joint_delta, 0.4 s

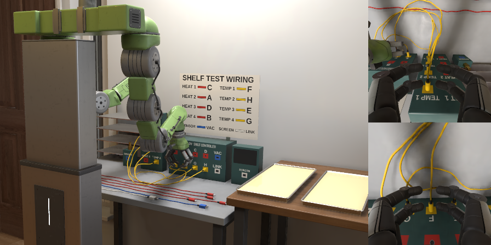R joints -12 11 13 84 134 126 58, 539 -105 860, 12 0 -99, 2 100 0, 23, tips 19 -20 131, 18 19 130, -18 19 131, -18 -19 131. L joints -17 -3 79 45 117 149 44, 543 67 1053, 13 -1 -99, 1 100 0, 23, tips 18 19 130, 18 -20 130, -18 -20 131, -18 20 131. Torso joints 768. Base. Camera -1123 -1035 1351, 87 47 -14, 48 -88 1

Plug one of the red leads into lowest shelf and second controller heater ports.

R525416575580415631387501t500499500i500500500r500499500 L514351580606484502476501t500501500i500500500m500499500r500501500 B499500500
